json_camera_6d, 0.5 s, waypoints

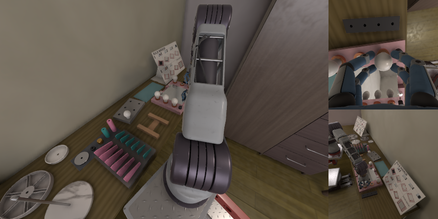R 218 -225 904, 0 69 72, 77 46 -44, 35, tips 19 -26 146, 18 25 147, -18 25 146, -18 -24 146. Base. Camera 571, 0 -70 -72
{"arm": {"position": [0.218, -0.225, 0.904], "rotation": [0.641, -0.551, 0.534, 0.767, 0.462, -0.445], "gripper": 0.035, "thumb": [0.019, -0.026, 0.146], "index": [0.018, 0.025, 0.147], "middle": [-0.018, 0.025, 0.146], "ring": [-0.018, -0.024, 0.146]}, "base": [0.000, 0.000, 0.000]}

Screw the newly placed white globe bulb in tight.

{"arm": {"position": [0.218, -0.225, 0.904], "rotation": [-0.401, -0.658, 0.637, 0.916, -0.287, 0.281], "gripper": 0.037, "thumb": [0.019, -0.026, 0.146], "index": [0.018, 0.027, 0.147], "middle": [-0.018, 0.027, 0.146], "ring": [-0.018, -0.027, 0.146]}, "base": [0.000, 0.000, 0.000]}
